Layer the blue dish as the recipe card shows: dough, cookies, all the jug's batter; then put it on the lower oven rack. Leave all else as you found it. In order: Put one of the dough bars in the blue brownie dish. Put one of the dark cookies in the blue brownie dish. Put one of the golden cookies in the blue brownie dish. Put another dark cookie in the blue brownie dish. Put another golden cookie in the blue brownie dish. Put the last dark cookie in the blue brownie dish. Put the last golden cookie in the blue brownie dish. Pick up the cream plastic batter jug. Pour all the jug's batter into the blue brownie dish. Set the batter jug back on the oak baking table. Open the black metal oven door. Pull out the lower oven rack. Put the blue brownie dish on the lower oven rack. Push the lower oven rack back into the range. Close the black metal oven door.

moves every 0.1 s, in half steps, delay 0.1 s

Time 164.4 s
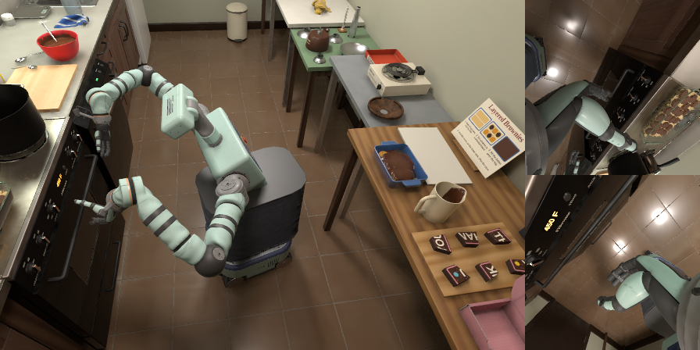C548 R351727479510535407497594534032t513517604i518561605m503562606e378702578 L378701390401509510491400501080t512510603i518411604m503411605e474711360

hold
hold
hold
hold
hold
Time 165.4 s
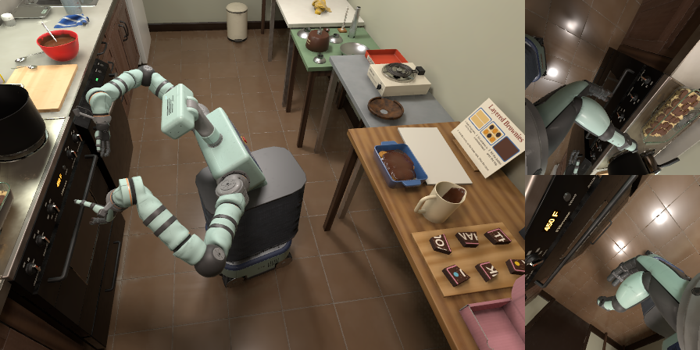C548 R351727479510535407497594534032t513517604i518561605m503562606e378702578 L378701390401509510491400501080t512510603i518411604m503411605e474711360

hold
hold
hold
hold
hold
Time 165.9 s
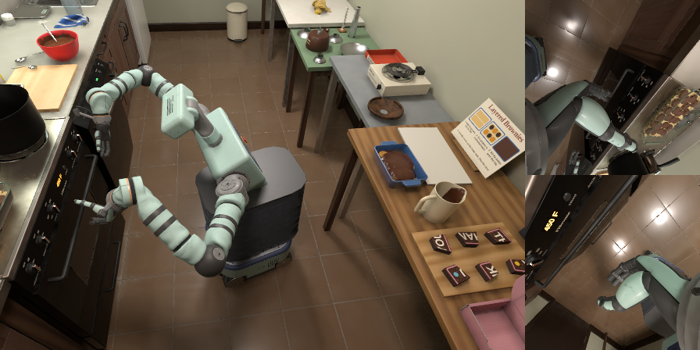C548 R351727479510535407497594534032t513517604i518561605m503562606e378702578 L378701390401509510491400501080t512510603i518411604m503411605e474711360

hold
hold
hold
hold
hold
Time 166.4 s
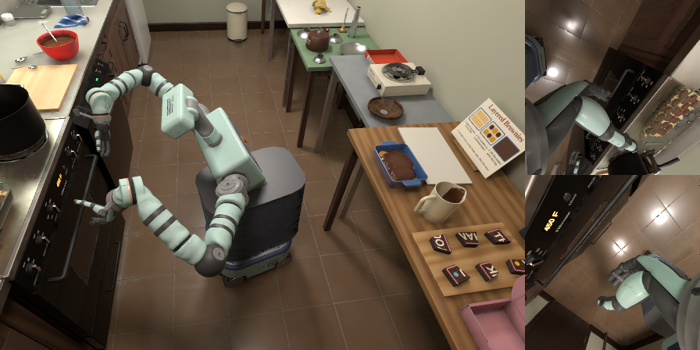C548 R351727479510535407497594534032t513517604i518561605m503562606e378702578 L378701390401509510491400501080t512510603i518411604m503411605e474711360

hold
hold
hold
hold
hold
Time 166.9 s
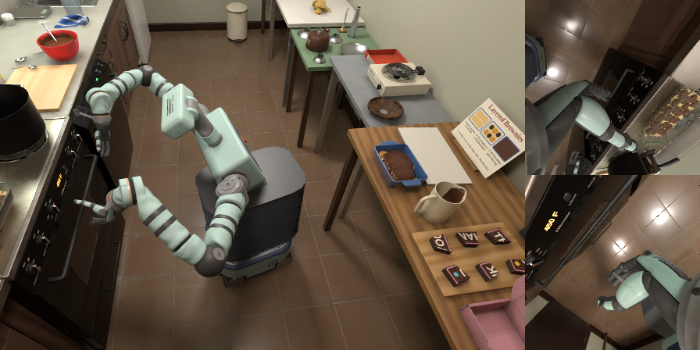C548 R351727479510535407497594534032t513517604i518561605m503562606e378702578 L378701390401509510491400501080t512510603i518411604m503411605e474711360

hold
hold
hold
hold
hold
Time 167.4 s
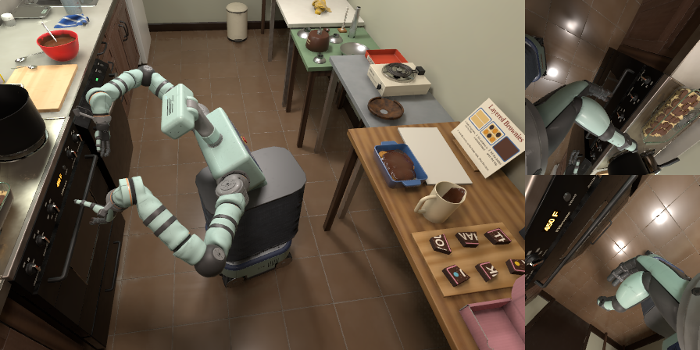C548 R351727479510535407497594534032t513517604i518561605m503562606e378702578 L378701390401509510491400501080t512510603i518411604m503411605e474711360

hold
hold
hold
hold
hold
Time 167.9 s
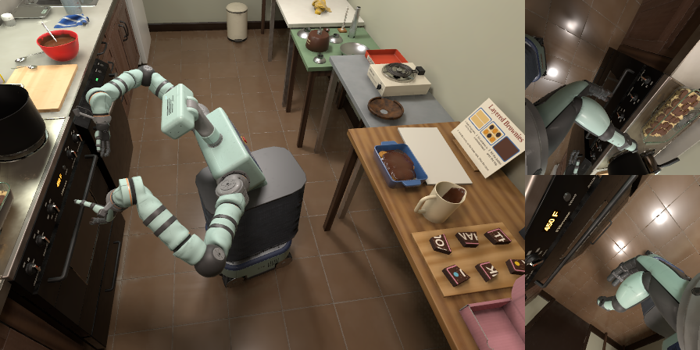C548 R351727479510535407497594534032t513517604i518561605m503562606e378702578 L378701390401509510491400501080t512510603i518411604m503411605e474711360

hold
hold
hold
hold
hold
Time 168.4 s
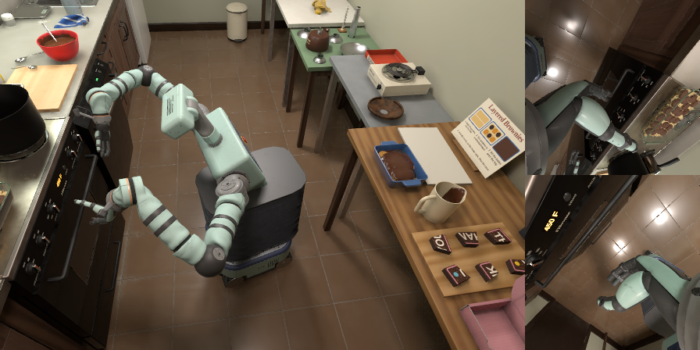C548 R351727479510535407497594534032t513517604i518561605m503562606e378702578 L378701390401509510491400501080t512510603i518411604m503411605e474711360

hold
hold
hold
hold
hold
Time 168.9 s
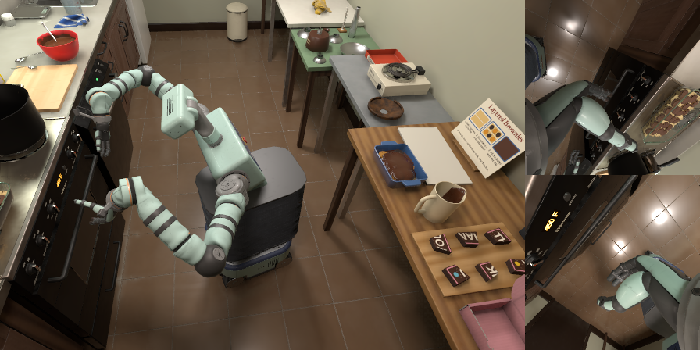C548 R351727479510535407497594534032t513517604i518561605m503562606e378702578 L378701390401509510491400501080t512510603i518411604m503411605e474711360

hold
hold
hold
hold
hold
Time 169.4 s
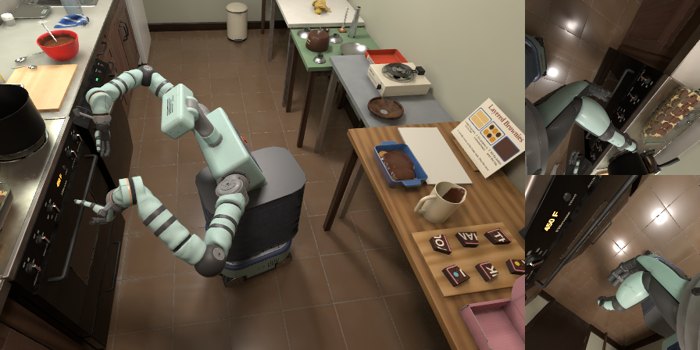C548 R351727479510535407497594534032t513517604i518561605m503562606e378702578 L378701390401509510491400501080t512510603i518411604m503411605e474711360

hold
hold
hold
hold
hold
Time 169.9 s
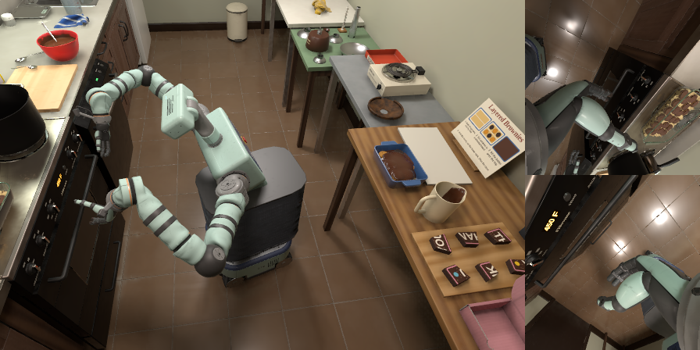C548 R351727479510535407497594534032t513517604i518561605m503562606e378702578 L378701390401509510491400501080t512510603i518411604m503411605e474711360

hold
hold
hold
hold
hold
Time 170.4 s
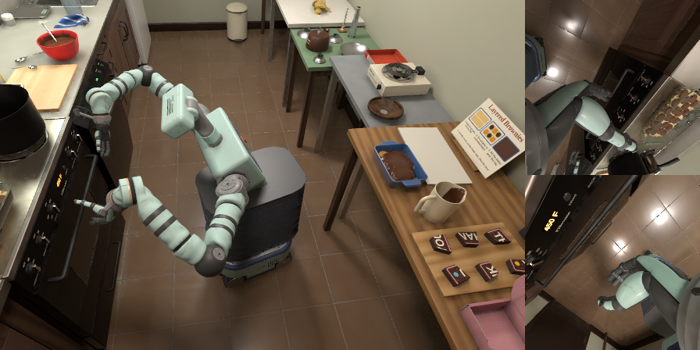C548 R351727479510535407497594534032t513517604i518561605m503562606e378702578 L378701390401509510491400501080t512510603i518411604m503411605e474711360

hold
hold
hold
hold
hold
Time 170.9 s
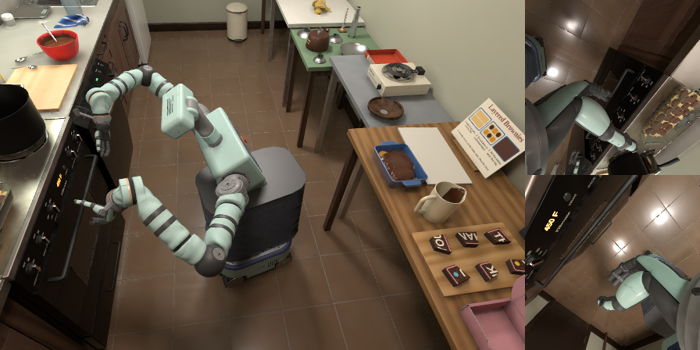C548 R351727479510535407497594534032t513517604i518561605m503562606e378702578 L378701390401509510491400501080t512510603i518411604m503411605e474711360

hold
hold
hold
hold
hold
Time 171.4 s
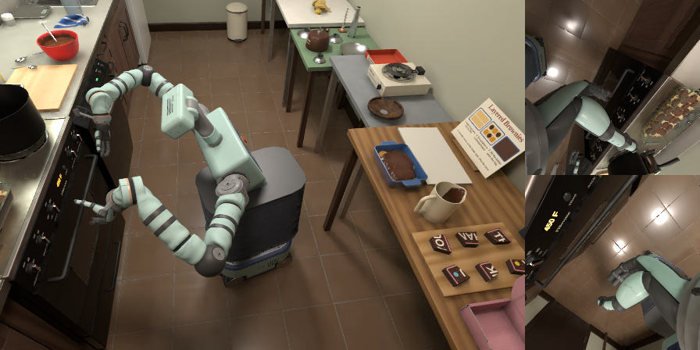C548 R351727479510535407497594534032t513517604i518561605m503562606e378702578 L378701390401509510491400501080t512510603i518411604m503411605e474711360

hold
hold
hold
hold
hold
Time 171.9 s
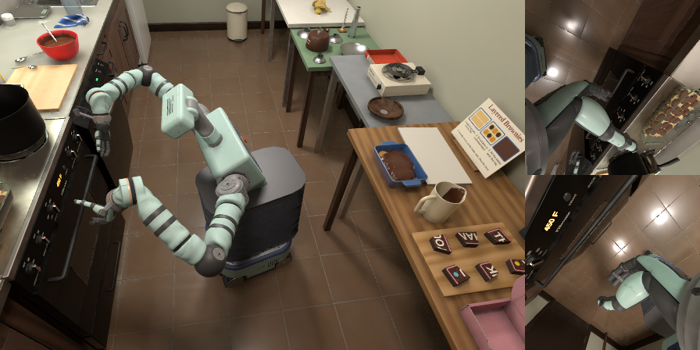C548 R351727479510535407497594534032t513517604i518561605m503562606e378702578 L378701390401509510491400501080t512510603i518411604m503411605e474711360

hold
hold
hold
hold
hold
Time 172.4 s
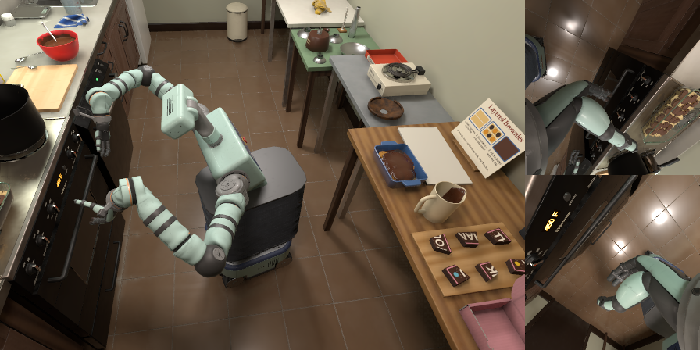C548 R351727479510535407497594534032t513517604i518561605m503562606e378702578 L378701390401509510491400501080t512510603i518411604m503411605e474711360

hold
hold
hold
hold
hold
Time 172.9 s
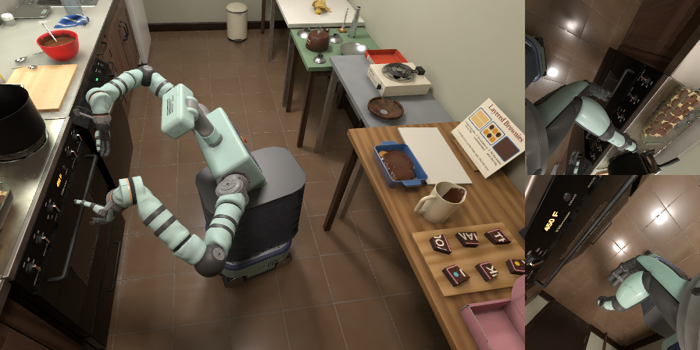C548 R351727479510535407497594534032t513517604i518561605m503562606e378702578 L378701390401509510491400501080t512510603i518411604m503411605e474711360

hold
hold
hold
hold
hold
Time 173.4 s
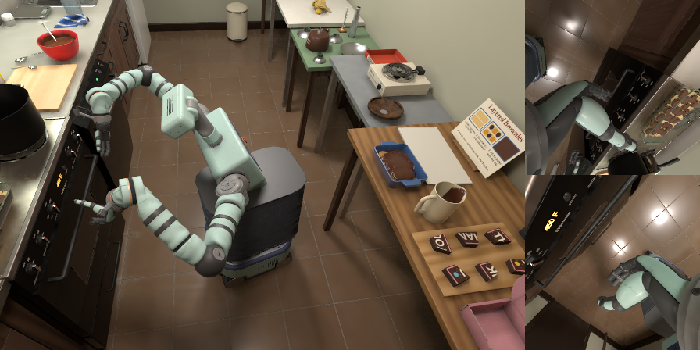C548 R351727479510535407497594534032t513517604i518561605m503562606e378702578 L378701390401509510491400501080t512510603i518411604m503411605e474711360

hold
hold
hold
hold
hold
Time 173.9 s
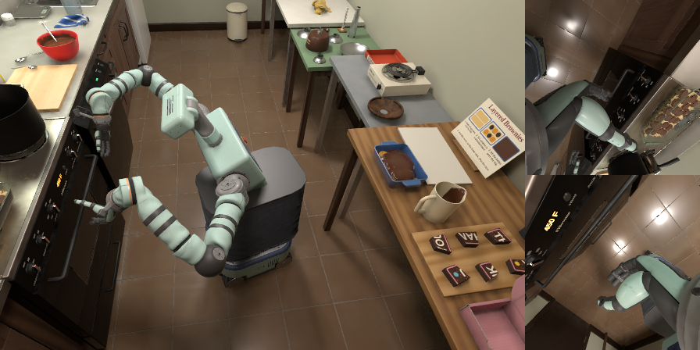C548 R351727479510535407497594534032t513517604i518561605m503562606e378702578 L378701390401509510491400501080t512510603i518411604m503411605e474711360

hold
hold
hold
hold
hold
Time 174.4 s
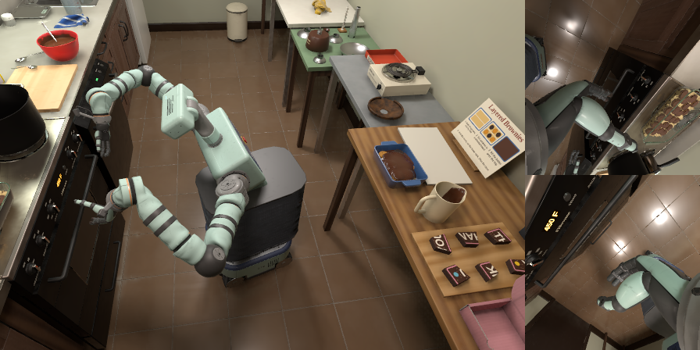C548 R351727479510535407497594534032t513517604i518561605m503562606e378702578 L378701390401509510491400501080t512510603i518411604m503411605e474711360

B500501495
B501504485
B502507471
B503510458
B504513447
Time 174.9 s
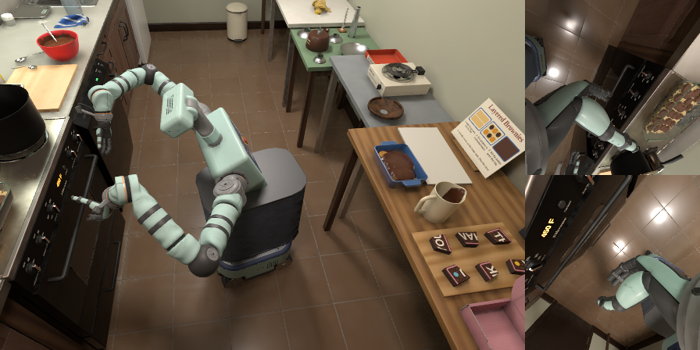C548 R350727486504535406499594535032t513517604i518561605m503562606e385702585 L372701396402509517491400501080t512510603i518411604m503411605e462711359

B504515438
B505516432
B505517430
B505516431
B505515434
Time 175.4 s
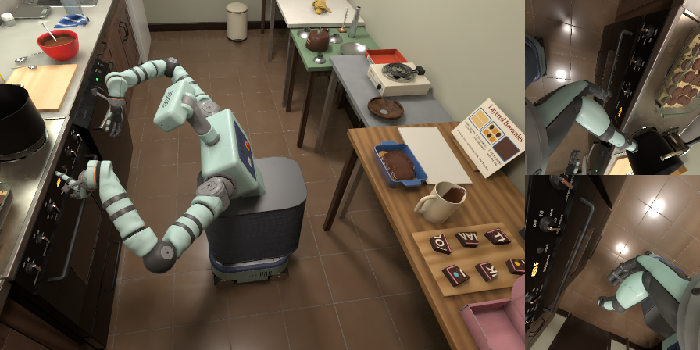C548 R351728514480535408508594534032t513517604i518561605m503562606e410702602 L350701421409509541491400504080t512510603i518411604m503411605e427711364

B504514440
B503512450
B503509462
B502506475
B500503489
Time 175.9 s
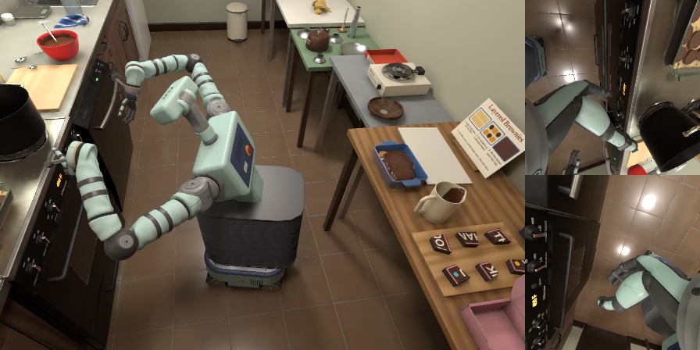C548 R357727536463534414514594532032t513517604i518561605m503562606e430702609 L338701444419509557492400505080t512510603i518411604m503411605e405711372

hold
hold
hold
hold
hold
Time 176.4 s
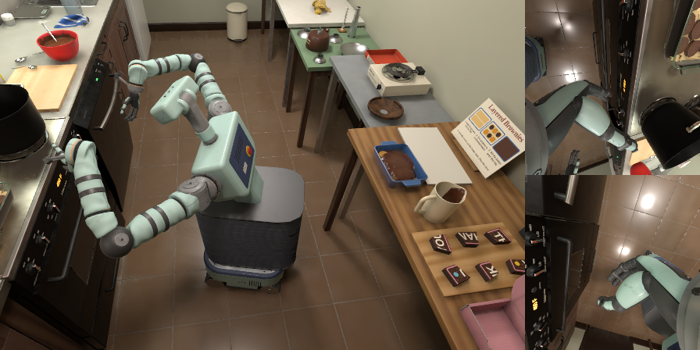C548 R358727537462535414514594531032t513517604i518561605m503562606e430702609 L337701446419509558493400505080t512510603i518411604m503411605e405711372

hold
hold
hold
hold
R502502499e488516499 L500502500e491512505
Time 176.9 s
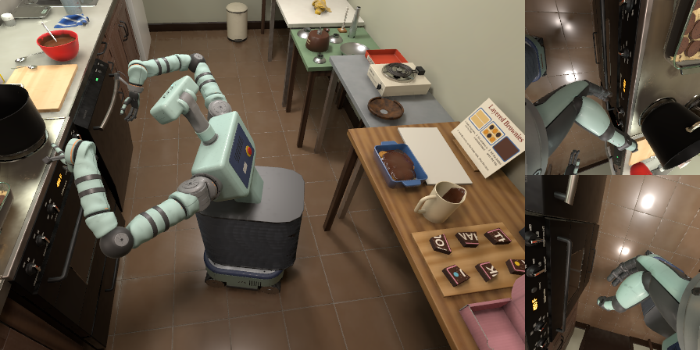C548 R358727536462535414514594531032t513517604i518561605m503562606e430702609 L337701446419509558493400505080t512510603i518411604m503411605e405711372

R500520500e475554504 L498520501499500498500e479536507
R496536500499500498500e464588508 L496536500e469560510
R496536500e461596507 L496536500e469564510
R503518501e469578505 L503518501e475546509
R511496499499500503500e480548501 L513494500502500504500e487522505
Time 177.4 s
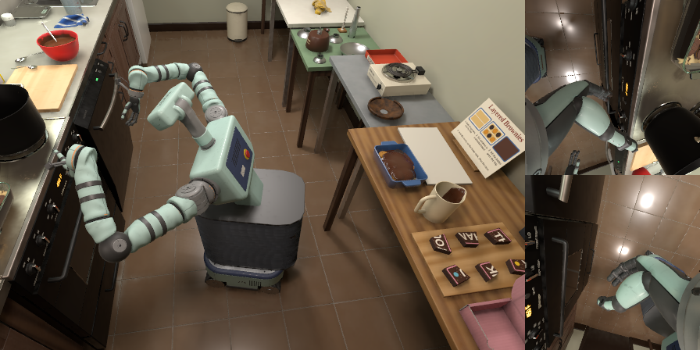C548 R356736537462535414516594531032t513517604i518561605m503562606e423722611 L335710446419511558491401506080t512510603i518411604m503411605e399724373

R512488498e487522498 L515486499e495506503
Le496504502
R502498499
hold
hold
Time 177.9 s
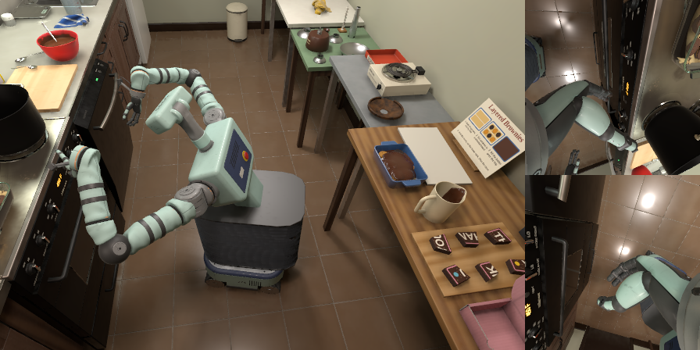C548 R358734536462534414515594531032t513517604i518561605m503562606e422724611 L337708445419509558493400505080t512510603i518411604m503411605e399724373

hold
R503496501501500502500
hold
hold
R502498499
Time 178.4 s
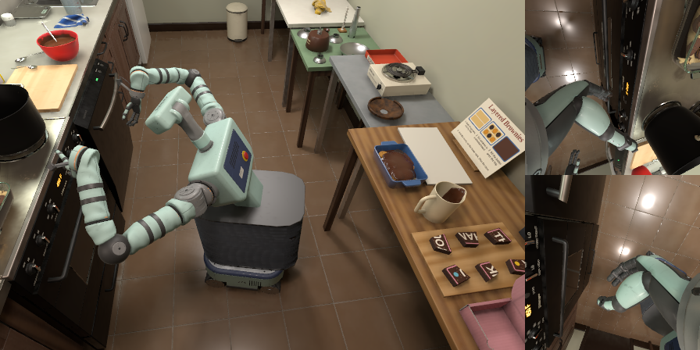C548 R358734537462534414514594531032t513517604i518561605m503562606e422724611 L337708446419509558493400505080t512510603i518411604m503411605e399724373

hold
hold
hold
hold
hold
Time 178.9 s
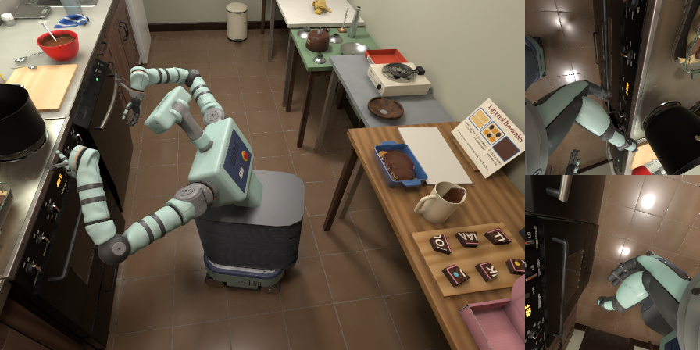C548 R358735536462534414514594531032t513517604i518561605m503562606e422724611 L337708446419509558493400505080t512510603i518411604m503411605e399724373

hold
hold
hold
hold
hold
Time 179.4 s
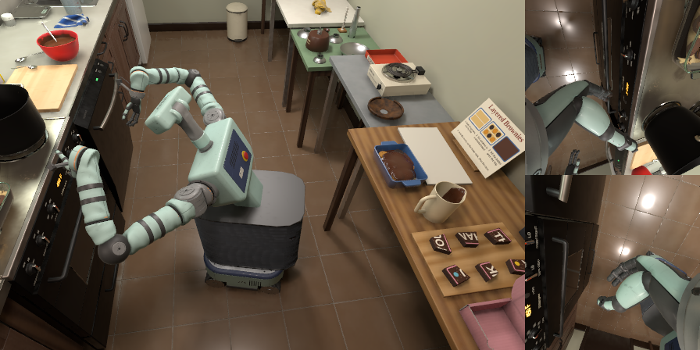C548 R357735536462534414514594531032t513517604i518561605m503562606e422724611 L337708446419509558493400505080t512510603i518411604m503411605e399724373

hold
hold
hold
hold
hold
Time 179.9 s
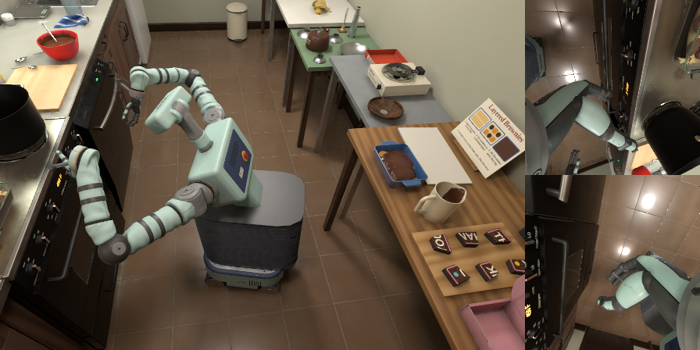C548 R357735536462534414514594531032t513517604i518561605m503562606e422724611 L337708446419509558493400505080t512510603i518411604m503411605e399724373

hold
hold
L504508491500490500500t500497501i500501500m500502500
L506526481503480501500t500488501i500506501m500507500
L510548468505466502500t500483501i500511501m500513500
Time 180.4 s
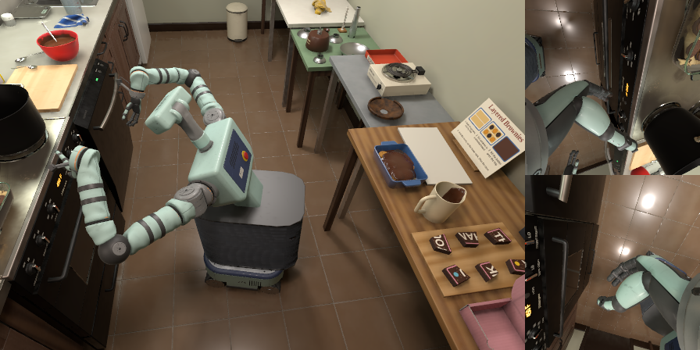C548 R357735536462534414514594531032t513517604i518561605m503562606e422724611 L337710444416509554492400504080t512509603i518412605m503412605e401724371

L510566454506452503500t500485501i500514501m500513501
L509580445506446508500t500488500i500512500m500512500
L512588442506446511500t500495500i500511500m500511500
L511590440505450513500t500496500i500504500m500505500
L508590439503456514500t500497500i500504500m500505500
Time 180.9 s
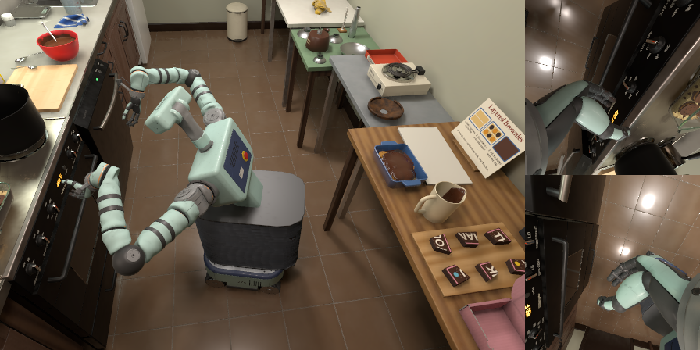C548 R358735536462534414514594531032t513517604i518561605m503562606e422724611 L339732429401499511500400496047t512491604i517430606m504430605e416723363

L509584441499464516500t501491500i500505500m500502500
L509576445499470519500t500499500i500502500m500502500
L507570449498478517500t501491499i500506499m500504499
L504564452497484515500t500503500i500499500m500501500
L507562453497486515500
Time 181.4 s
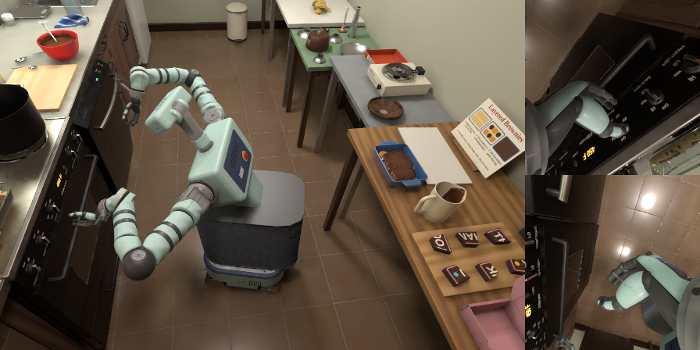C548 R357735536462534414514594531032t513517604i518561605m503562606e422724611 L341754413403483482518402499035t513483604i517436605m504435605e421725360

L506564452495490516500
L507568449495496516500m500499500
L509570448495498516500
L508568446494502514500
L506568447493506513500
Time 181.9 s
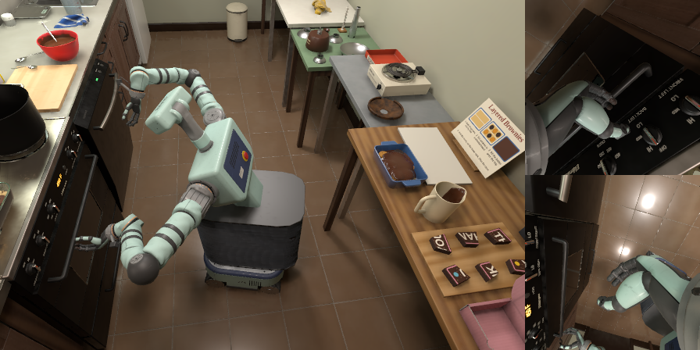C548 R358735536462534414514594531032t513517604i518561605m503562606e422724611 L342774398408467478532406504042t513488604i517433606m504434605e424729358

L505564450494508510500
L502556453495510507500
L497538465496508505500
L494518480498506501500
L493504490
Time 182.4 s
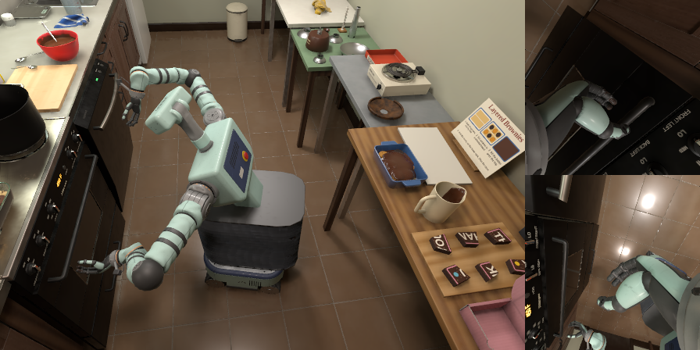C548 R357735536462534414514594531032t513517604i518561605m503562606e422724611 L342789387409460487540408506042t513488604i517433606m504433605e426734357

L494494497
hold
hold
hold
hold
